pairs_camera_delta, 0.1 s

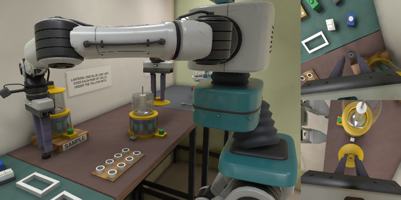R 37 -11 1029, 2 97 25, -90 -9 43, 30. L -351 153 736, 3 97 25, -71 -16 68, 47. Base. Camera 367, -2 -97 -25

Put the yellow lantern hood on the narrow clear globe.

R: position x=-7 y=-45 z=-22 rotation rx=-0.1 ry=-2.4 rz=-0.6 grip=-5 | L: position x=+0 y=+0 z=+0 | base forward=+0 left=+0 turn_left=+0.0
